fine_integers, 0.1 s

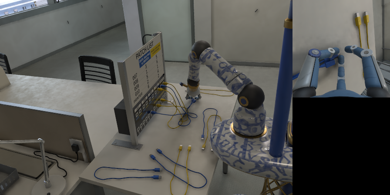R 459 -478 23, 19 -59 -79, -72 -62 29, 18, tips 0 -14 142, 17 9 145, -16 9 145. Base. Camera -4 1121 938, 41 -78 -47, -91 -40 -12
45893,-47793,2312,23849,-9612,5661,1845,0,-1399,14164,1651,938,14497,-1624,927,14524,0,0,0

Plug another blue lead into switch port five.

45715,-47914,1623,23860,-9601,5571,3349,0,-2820,14829,2048,1144,14668,-2031,1198,14697,-6,-6,-7
